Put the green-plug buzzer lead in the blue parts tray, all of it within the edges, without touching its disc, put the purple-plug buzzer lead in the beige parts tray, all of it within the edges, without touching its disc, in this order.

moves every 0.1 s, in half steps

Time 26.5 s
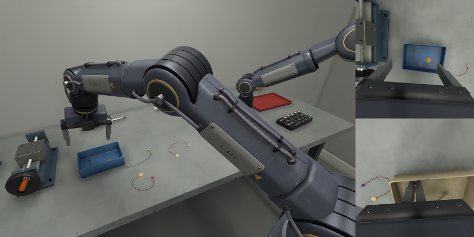C532 R562625424499600500544500590005e620524390 L423598381477597513589515544110e500526328

R501498499
hold
hold
hold
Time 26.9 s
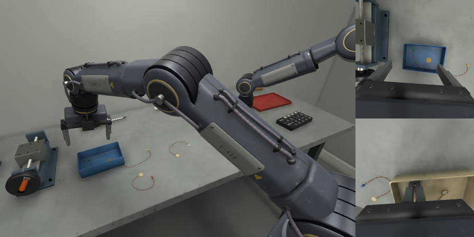C532 R562625424499600500544500590005e620524390 L423598381477597513589515544110e500526328

hold
hold
hold
hold
R503500500500500500510
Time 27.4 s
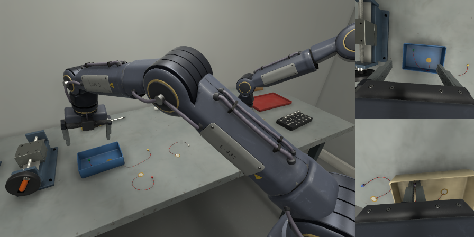C532 R562625424499600500544500590005e620524390 L423598381477597513589515544110e500526328

R503500500500500500509
hold
R503498497
hold
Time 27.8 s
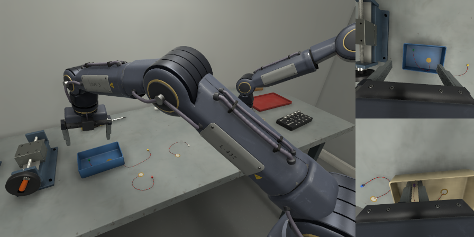C532 R562625424500600500544500590014e620524390 L423598381477597513589515544110e500526328

hold
R501488499
R503472500
R503452500
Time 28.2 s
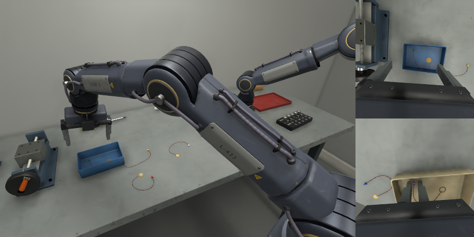C532 R562621424500600500544500590014e620523389 L423598381477597513589515544110e500526328

R501434499
R509420492500500500540
R523416478500500500540
R534426469500500500540
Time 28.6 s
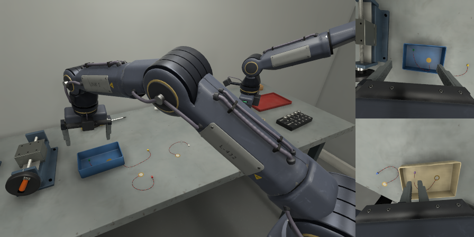C532 R565605421499600500544500590021e626515385 L423598381478597513589515544110e500526328

R537444466500500500540
R528468474500500500540
R516486488500500500540
R506496497499500499540
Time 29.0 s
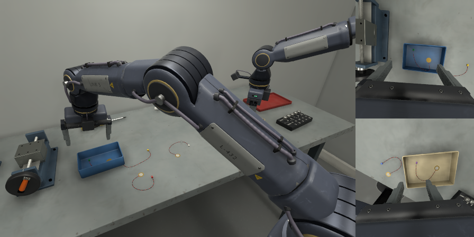C532 R569599417499600501543500590059e632509381 L423598381477597513589515544110e500526328

R503500500499500499540
R501500499500500500540
R503500497500500500529
R504498499
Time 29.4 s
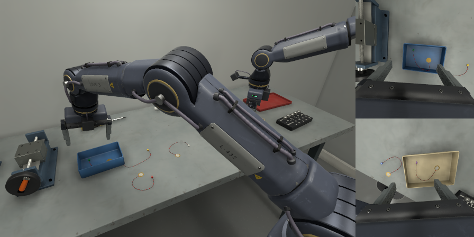C532 R569599417500600500543500590094e632509381 L423598381477597513589515544110e500526328

hold
hold
hold
hold
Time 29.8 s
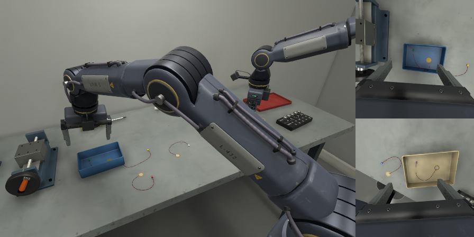C532 R569599417500600500543500590110e632509381 L423598381477597513589515544110e500526328

hold
hold
hold
hold
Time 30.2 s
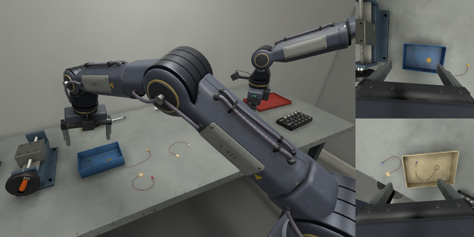C532 R569599417500600500543500590110e632509381 L423598381477597513589515544110e500526328

hold
hold
hold
hold
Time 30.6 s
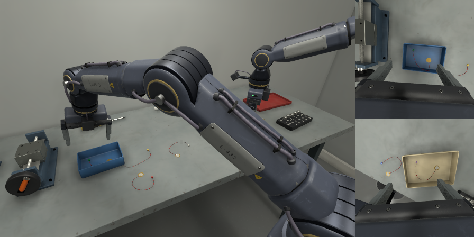C532 R569599417500600500543500590110e632509381 L423598381477597513589515544110e500526328

done
